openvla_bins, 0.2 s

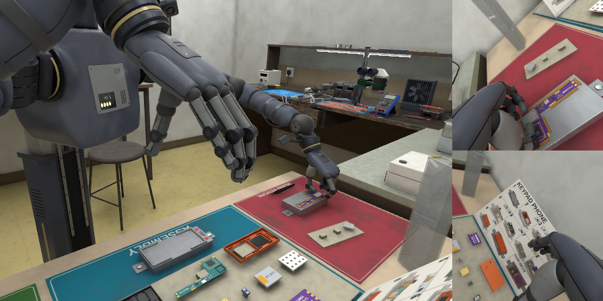R -34 5 348, -4 94 35, 93 16 -32, 96, tips 15 -12 123, 21 106 124, 4 106 125, -13 107 122, -28 104 102. L 283 139 914, -3 94 33, -60 -28 75, 10, tips 18 -29 107, 17 -65 108, 7 -44 72, -10 -41 61, -21 -40 57. Base. Camera 1242, 4 -94 -35

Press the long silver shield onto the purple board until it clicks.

128 128 128 128 128 128 255 128 128 128 128 128 128 128 128 128 128 128 128 128 128 128 128 128 128 128 128 128 26 128 128 128 128 128 128 128 128 129 128 128 129 128 128 129 128 128 128
